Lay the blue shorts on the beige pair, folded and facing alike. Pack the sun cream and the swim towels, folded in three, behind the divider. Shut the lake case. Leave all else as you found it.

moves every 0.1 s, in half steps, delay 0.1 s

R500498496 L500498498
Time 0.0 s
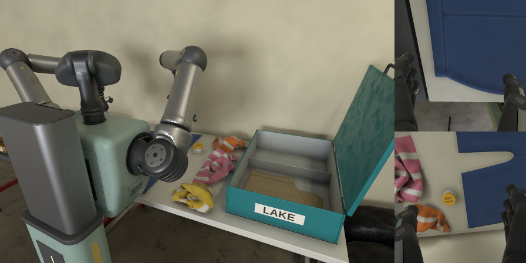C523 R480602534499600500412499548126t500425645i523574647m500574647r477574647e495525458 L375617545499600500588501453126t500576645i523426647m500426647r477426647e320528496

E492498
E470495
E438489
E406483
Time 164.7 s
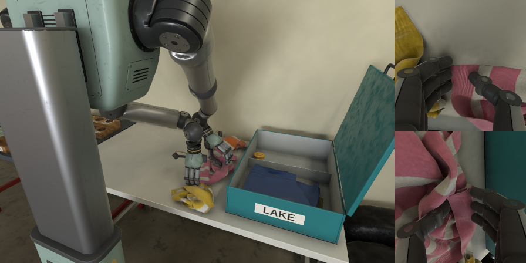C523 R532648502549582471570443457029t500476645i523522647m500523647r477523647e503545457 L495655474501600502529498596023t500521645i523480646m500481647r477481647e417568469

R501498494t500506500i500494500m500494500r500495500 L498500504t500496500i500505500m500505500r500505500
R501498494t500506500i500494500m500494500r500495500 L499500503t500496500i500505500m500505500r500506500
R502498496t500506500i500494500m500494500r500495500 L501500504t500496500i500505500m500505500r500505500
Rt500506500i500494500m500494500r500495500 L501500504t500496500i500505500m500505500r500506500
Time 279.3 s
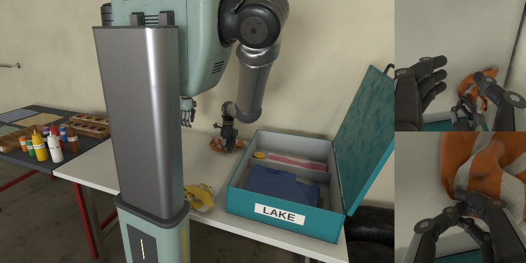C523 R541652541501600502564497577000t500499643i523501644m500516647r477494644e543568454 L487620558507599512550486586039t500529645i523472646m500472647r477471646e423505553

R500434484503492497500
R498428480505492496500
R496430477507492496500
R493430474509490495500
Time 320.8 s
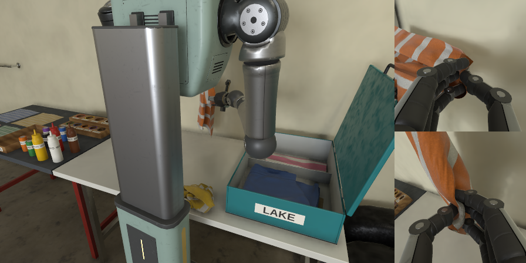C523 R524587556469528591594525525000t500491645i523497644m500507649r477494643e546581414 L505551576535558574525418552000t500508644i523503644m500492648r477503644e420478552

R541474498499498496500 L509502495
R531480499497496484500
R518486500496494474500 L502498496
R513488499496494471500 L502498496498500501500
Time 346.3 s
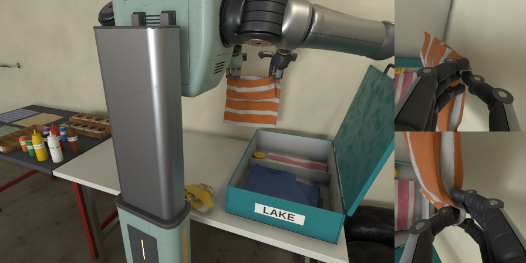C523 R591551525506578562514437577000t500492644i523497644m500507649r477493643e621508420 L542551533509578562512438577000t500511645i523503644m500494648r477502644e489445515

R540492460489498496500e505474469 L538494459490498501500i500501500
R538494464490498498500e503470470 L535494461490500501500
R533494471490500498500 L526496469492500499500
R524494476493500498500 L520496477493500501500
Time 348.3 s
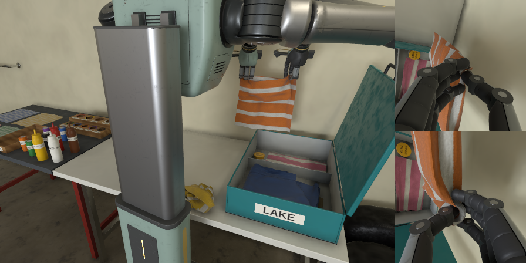C523 R603550515508584554512445583000t500492644i523497644m500507649r477493643e623500410 L553550522508584554513446583000t500511645i523504644m500493649r477502644e495447510

hold
hold
B500498492
B499495476
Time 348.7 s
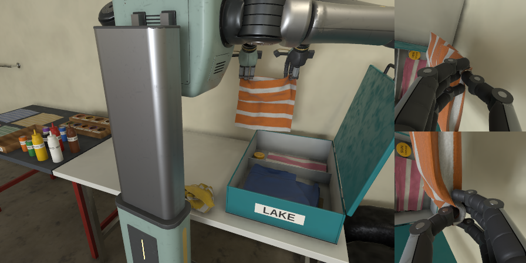C523 R603550515508584554512445583000t500492644i523497644m500507649r477493643e623500410 L554550522508584554513446583000t500511645i523504644m500493649r477502644e495447510

B499491459
B498487445
B498486440
B497486439
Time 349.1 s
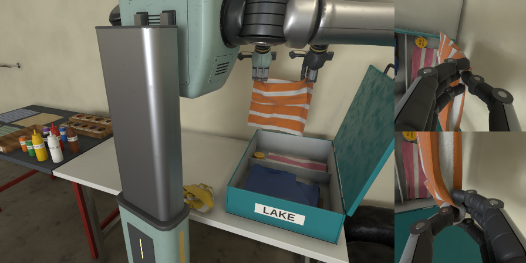C523 R617550494515584552523446581000t500492644i523497644m500507649r477493643e624500391 L570550508515584552524446581000t500511645i523504644m500493649r477502644e508447504

B498488445
B499491458
B499494474
hold
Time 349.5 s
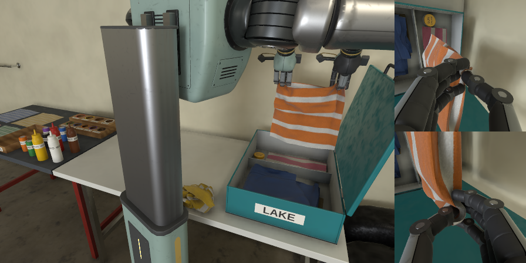C523 R631550468523584550535445576000t500492644i523497644m500507650r477493643e621500364 L585550489522584550536445576000t500511645i523504644m500493649r477502644e525447495

hold
hold
hold
hold
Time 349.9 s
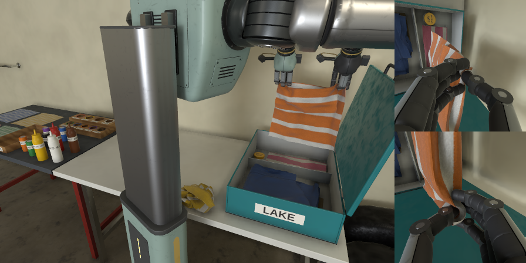C523 R631550468523584549535446576000t500492644i523497644m500507650r477493643e620500361 L585550489523584549536446576000t500511645i523504644m500493649r477502644e526447494

hold
R497498498
hold
hold
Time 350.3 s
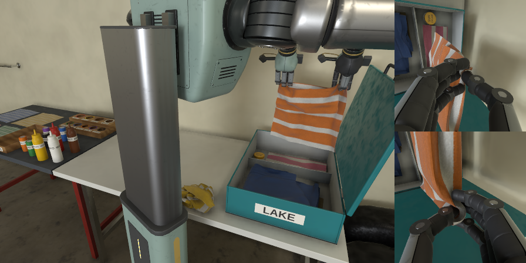C523 R631550467523584550535445576000t500492644i523497644m500507650r477493643e620500361 L586550488523584550536445576000t500511645i523504644m500493649r477502644e526447494

hold
hold
hold
L497498498
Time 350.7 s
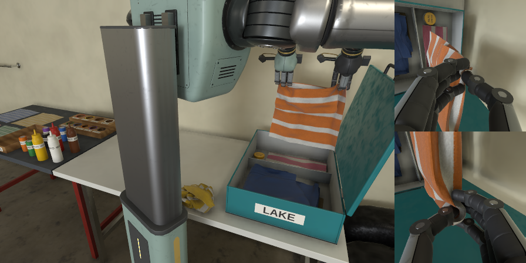C523 R631550468523584549535445576000t500492644i523497644m500507650r477493643e620500361 L586550489523584549536446576000t500511645i523504644m500493649r477502644e526447494

hold
hold
hold
hold
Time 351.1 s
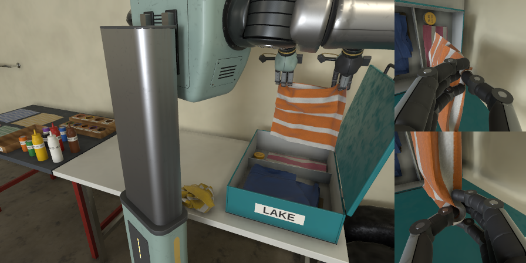C523 R631550468523584550535445576000t500492644i523497644m500507650r477493643e620500361 L586550489523584549536446576000t500511645i523504644m500493649r477502644e526447494

hold
hold
hold
hold
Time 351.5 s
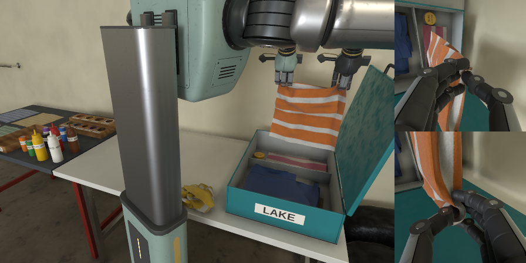C523 R631550468523584549535445576000t500492644i523497644m500507650r477493643e620500361 L586550489523584549536446576000t500511645i523504644m500493649r477502644e526447494

hold
hold
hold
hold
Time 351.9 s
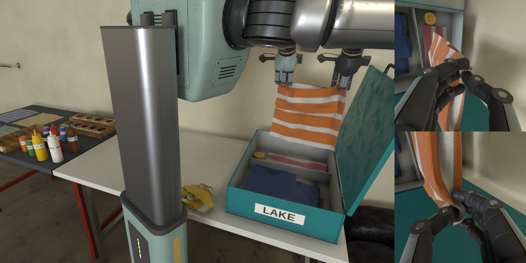C523 R631550468523584549535445576000t500492644i523497644m500507650r477493643e620500361 L586550489523584549536446576000t500511645i523504644m500493649r477502644e526447494

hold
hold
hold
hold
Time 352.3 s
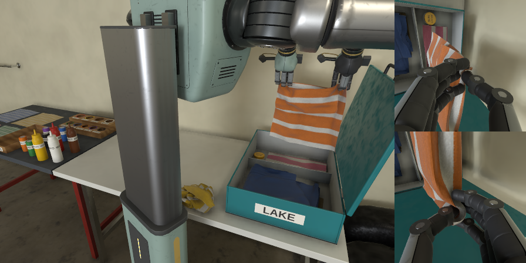C523 R631550468523584549535445576000t500492644i523497644m500507650r477493643e620500361 L586550489523584549536446576000t500511645i523504644m500493649r477502644e526447494

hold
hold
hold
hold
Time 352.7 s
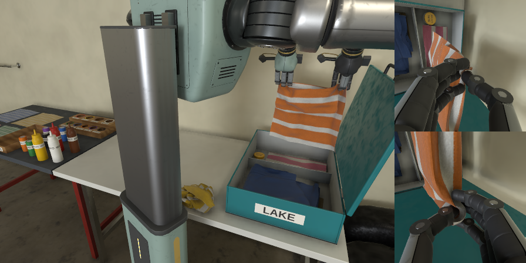C523 R631550468523584549535445576000t500492644i523497644m500507650r477493643e620500361 L586550489523584549536446576000t500511645i523504644m500493649r477502644e526447494

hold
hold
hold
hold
Re500480496
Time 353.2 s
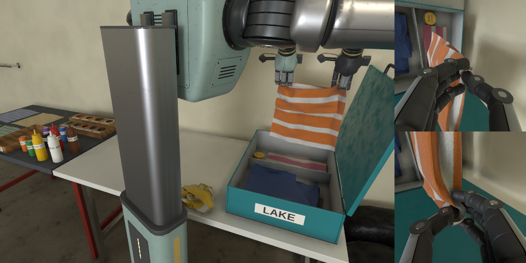C523 R631550468523584549535445576000t500492644i523497644m500507650r477493643e620500361 L586550489523584549536446576000t500511645i523504644m500493649r477502644e526447494

Re499468494 Le503504499
Re499466497
Re498468496
Re498466496
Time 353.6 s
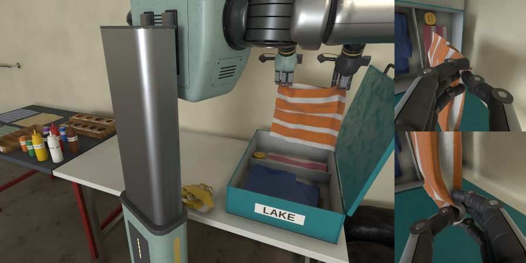C523 R631550468523584549535445576000t500492644i523497644m500507650r477493643e620494360 L586550489523584549536446576000t500511645i523504644m500493649r477502644e526447494

Re498472499
Re498470496
hold
hold
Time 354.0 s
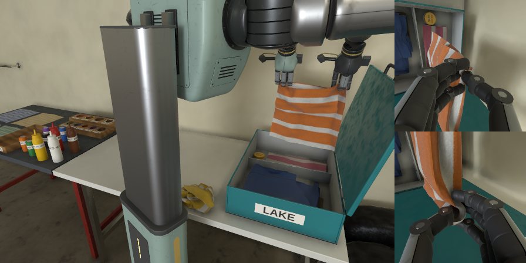C523 R631550468523584550535445576000t500492644i523497644m500507650r477493643e619487359 L586550489523584549536446576000t500511645i523504644m500493649r477502644e526447494

hold
hold
hold
hold
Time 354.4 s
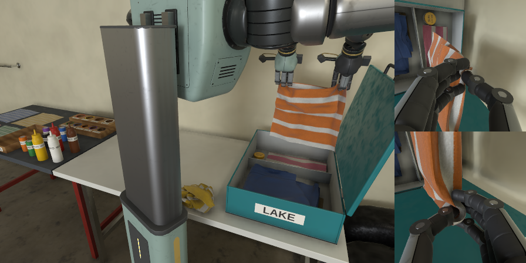C523 R631550467523584550535445576000t500492644i523497644m500507650r477493643e619487359 L586550489523584549536446576000t500511645i523504644m500493649r477502644e526447494

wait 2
R496512502498500499500 L497512501
R497526505496498500500 L496528502497498501500
R499538509493498500500 L497540505494498501500
R500546512493498500500 L497546508493498503500
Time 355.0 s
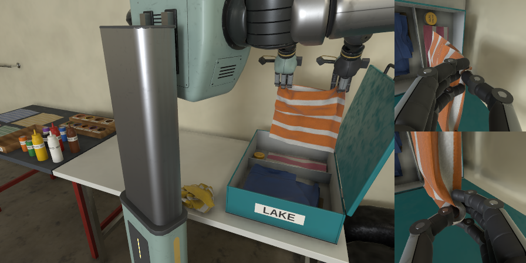C523 R631553468523584549535446577000t500492644i523497644m500507650r477493643e620488361 L585553489522584549536446576000t500511645i523504644m500493649r477502644e527449494

R497550512493498500500 L497550508493498503500
R496552510493498500500e506512528 L496552507494496501500
R496548510493498500500e507512530 L497550505494496501500
R499550509493498500500e508516533 L497552505492498502500
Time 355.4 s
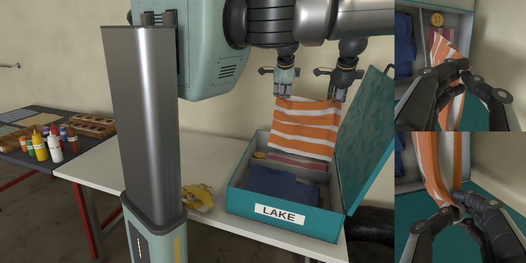C523 R631564470521587544534451580000t500492644i523497644m500507650r477493643e621490366 L586564490520587545535451580000t500511645i523504644m500493649r477502644e531456497

R499550513491496499500e506514539 L499550506492498502500
R500552514491496499500e506516539 L499550509492496502500
R502544515491498499500 L501544510492496502500e509552531
R501542513491498499500 L499542509493498503500
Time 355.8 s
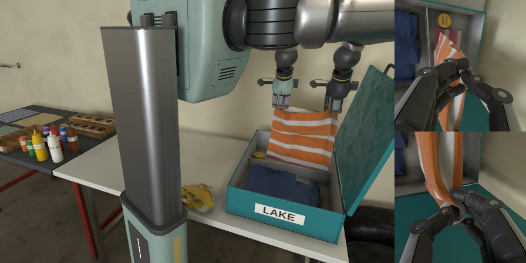C523 R632576473521590539532457584000t500492644i523497644m500507650r477493643e623494374 L586576491517590541534456583000t500511645i523504644m500493649r477502644e533464500

R500536512493498500500 L497538508493498503500
R499526506496498500500 L500526504e503532514
R497512501 L497512501i500501500e501524513
Le501512506
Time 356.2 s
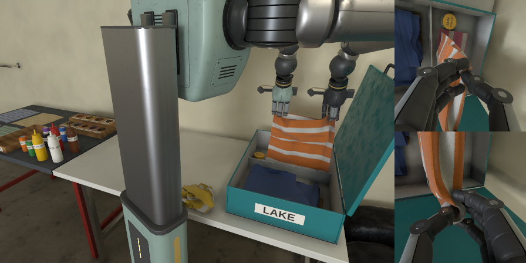C523 R633584475520592534531461587000t500492644i523497644m500507650r477493643e623496380 L587584493514592537533460586000t500511645i523504644m500493649r477502644e534473505

hold
hold
hold
hold
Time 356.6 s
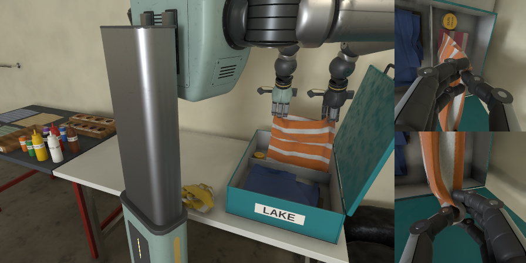C523 R633585475520592534530461587000t500492644i523497644m500507650r477493643e623496380 L587585493514592537533460586000t500511645i523504644m500493649r477502644e534474506

hold
R497498501
hold
hold
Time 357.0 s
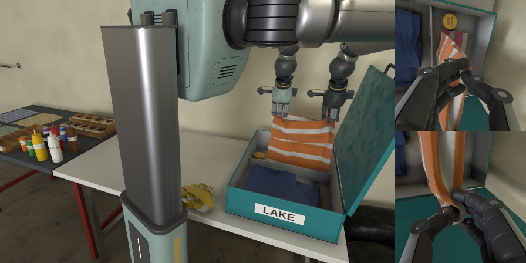C523 R633585475520592534530461587000t500492644i523497644m500507650r477493643e623497381 L587585493514592537533460586000t500511645i523504644m500493649r477502644e534474506

hold
hold
hold
hold
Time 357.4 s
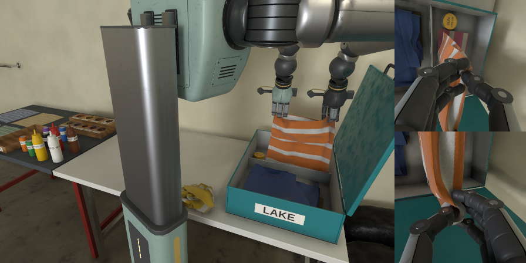C523 R633585475520592534530461587000t500492644i523497644m500507650r477493643e623497381 L587585493514592537533460586000t500511645i523504644m500493649r477502644e534474506

hold
hold
hold
hold
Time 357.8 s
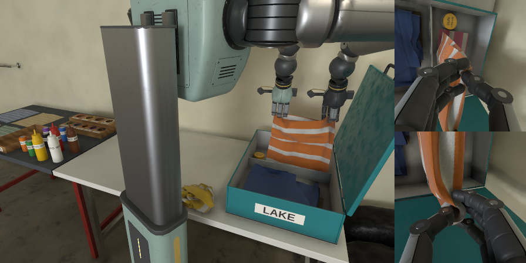C523 R633585475520592534530461587000t500492644i523497644m500507650r477493643e623497381 L587585493514592537533460586000t500511645i523504644m500493649r477502644e534474506

hold
hold
R500500512497498501500 L499502509497498501500
R502504523497496501500 L501506517497496501500
R504512531497496501500 L504512524497496501500
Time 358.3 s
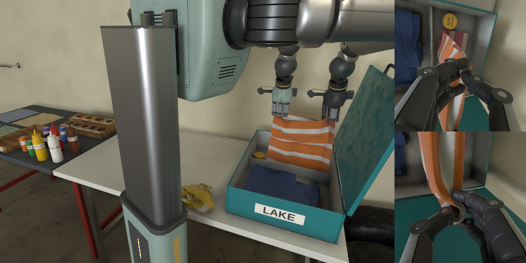C523 R633585476520592533530462587000t500492644i523497644m500507650r477493643e623497382 L587585494514592536533461586000t500511645i523504644m500493649r477502644e534475507

R508518533 L506516528497496501500r500501500e498524515
R509522531 L510522530e497536520
R509528527 L510528530501500498500e498538518
R508530524 L509530527i500501499e501532510
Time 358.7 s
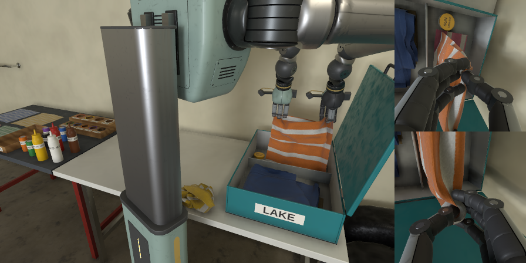C523 R636589483519593532529463589000t500492644i523497644m500507650r477493643e623499390 L589589500512593535531463588000t500511645i523504644m500493649r477503644e533479510

R508530524501502498500 L509530527501502498500e501536510
R507530526 L509530527e498544515
R507530526501502498500 L510530530501502498500e496540514
R508530529 L510530530e498544511
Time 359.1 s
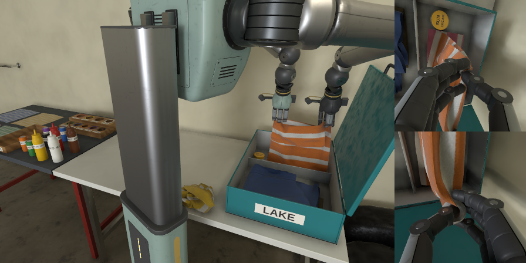C523 R638597489519593533529463588000t500492644i523497644m500507650r477493643e622503396 L592596506513593536531462587000t500511645i523504644m500493649r477503644e533487513

R507532526501502498500 L510530530503502499500e496546510
R508530524502502497500 L510532530
R508532524 L511532528501502498500
R507530526501502498500 L512528526501504498500e495532504
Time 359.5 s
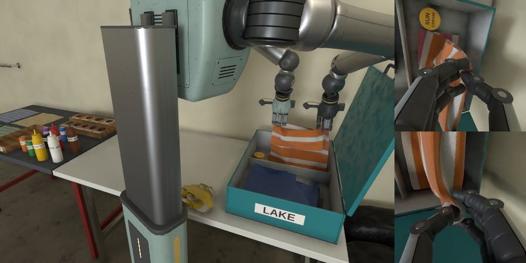C523 R641604495521592533530462588000t500492644i523497644m500507650r477493643e620507403 L595604513513592537532461586000t500511645i523504644m500493649r477503644e532496515

R508530524 L509530527e495544504
R507530526501502498500 L508532529
R509530527 L510532530
R509530527501502498500 L512528529501502498500
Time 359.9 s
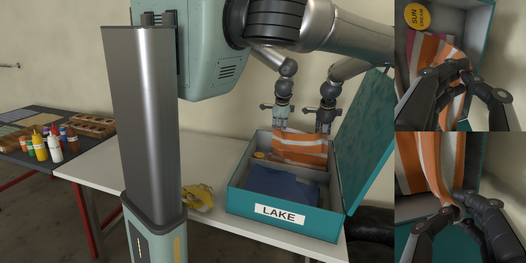C523 R644611500522592533531461587000t500492644i523497644m500507650r477493643e617512410 L598611519514592536534461586000t500511645i523504644m500493649r477503644e531503516

R508532524499502497500 L510532525e498536492
R507528523 L508528524501502498500e497542493
R505524522501502498500 L506526525e498538492
R504520517 L505520522
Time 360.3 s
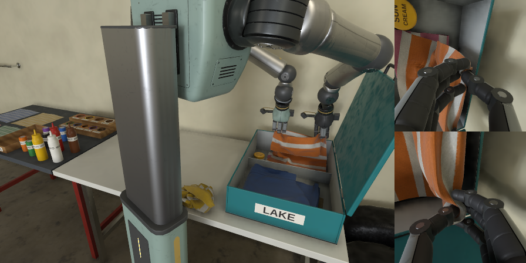C523 R647619506523592533531461587000t500492644i523497644m500507650r477493643e613517418 L601618525515592537535460585000t500511645i523504644m500493649r477503644e531510514

R503516511501500498500 L503514514501502498500
R500508504 L501508506
R497500501
hold
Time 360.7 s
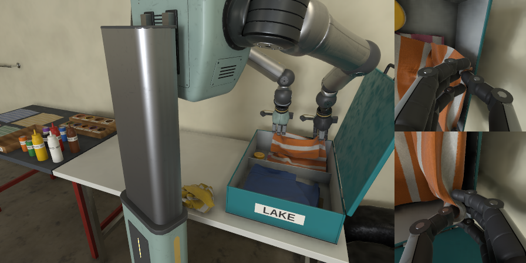C523 R648622509524591533531460586000t500492644i523497644m500507650r477493643e610520422 L602622528516592537535460584000t500511645i523504644m500493649r477503644e531514513

hold
hold
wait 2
R498498496
hold
